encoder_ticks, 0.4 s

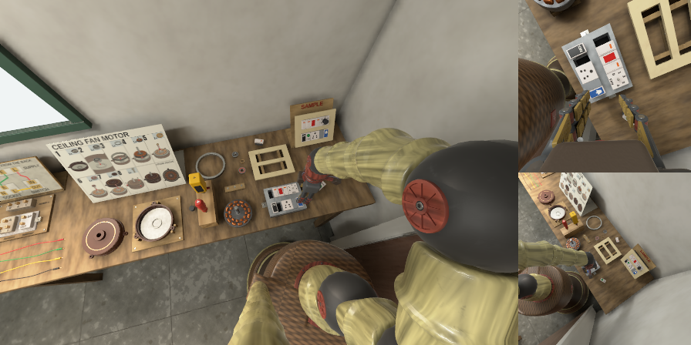R joints -23 -13 52 113 1 27 -80, 357 142 111, 1 1 -100, 98 22 1, 61. Torso joints 239. Camera 30 214 908, 40 15 -91, 35 -94 0
1785,1900,2639,3338,2057,2356,1136,61,239

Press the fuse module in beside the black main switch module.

1908,1957,2612,3265,2046,2401,1340,61,239
